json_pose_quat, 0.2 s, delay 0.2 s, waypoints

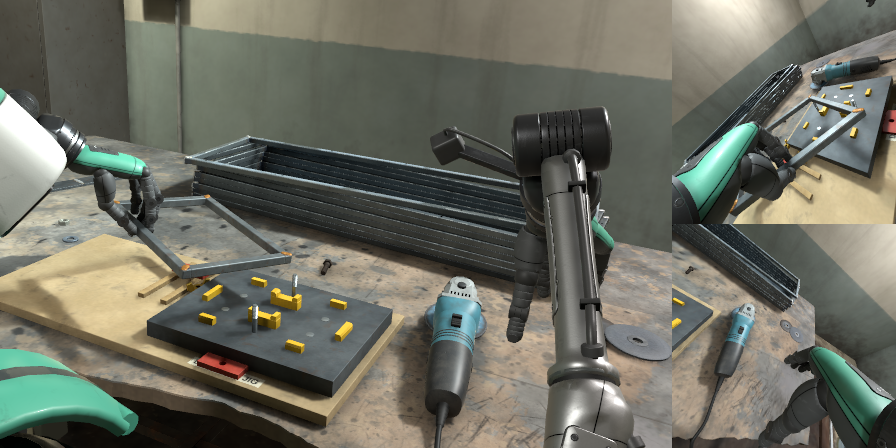R 609 -346 203, 0 1 -100, 100 5 0, 96, tips 15 -12 123, 21 106 124, 4 106 125, -13 107 122, -28 104 102. L 557 231 148, 18 -16 -97, -88 41 -23, 7, tips 18 -36 123, 21 -59 127, 4 -57 125, -13 -54 122, -28 -52 109. Base. Camera 6 -509 500, 77 53 -35, 59 -80 7
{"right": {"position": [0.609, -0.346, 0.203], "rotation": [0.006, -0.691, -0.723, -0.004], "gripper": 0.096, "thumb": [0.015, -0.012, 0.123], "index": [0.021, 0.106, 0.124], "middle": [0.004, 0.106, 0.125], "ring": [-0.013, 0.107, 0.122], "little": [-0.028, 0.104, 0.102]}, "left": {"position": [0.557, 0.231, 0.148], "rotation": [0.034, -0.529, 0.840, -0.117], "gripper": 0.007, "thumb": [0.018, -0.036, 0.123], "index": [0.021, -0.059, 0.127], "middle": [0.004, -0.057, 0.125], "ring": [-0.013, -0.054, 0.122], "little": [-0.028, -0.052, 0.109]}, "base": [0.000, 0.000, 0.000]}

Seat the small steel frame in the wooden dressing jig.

{"right": {"position": [0.608, -0.346, 0.203]}, "left": {"position": [0.554, 0.134, 0.148], "rotation": [0.052, -0.651, 0.748, -0.117], "gripper": 0.000, "thumb": [0.016, -0.074, 0.103], "index": [0.018, -0.024, 0.108], "middle": [0.005, -0.045, 0.118], "ring": [-0.012, -0.048, 0.118], "little": [-0.028, -0.053, 0.109]}, "base": [0.000, -0.001, 0.000]}
